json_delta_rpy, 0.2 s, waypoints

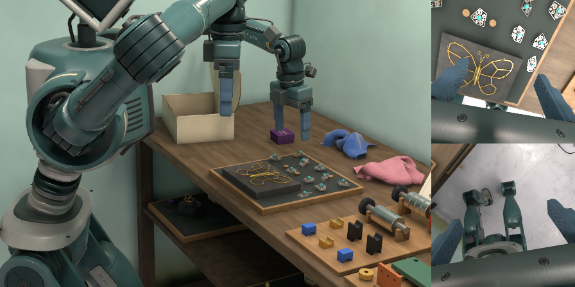R 323 -141 1171, 0 0 -100, 0 -100 0, 110. L 478 247 979, 8 1 -100, 60 -80 4, 87. Base. Camera 354 -1452 1567, -4 94 -35, 100 4 1

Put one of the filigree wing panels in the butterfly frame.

{"left": {"position": {"x": 34.1, "y": 14.0, "z": -33.2}, "rotation": {"roll": -1.6, "pitch": -6.5, "yaw": 8.6}, "grip": 0.43}, "base": {"forward": 0.0, "left": -0.1, "turn_left": 0.0}}
